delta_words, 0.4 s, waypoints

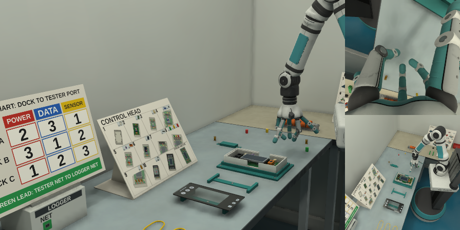R 497 535 1645, 5 100 -4, -40 6 91, 31, tips 0 -22 146, 110 -35 132, 14 20 146, -14 20 146, -112 -36 130. Base. Camera 616, -1 25 97, 100 3 0

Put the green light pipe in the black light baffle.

R right 86 down 32 away 39 tipaway 2 cw 13 tipleft 2 close 2t500499500i504498496m499498500r500499500l499500499
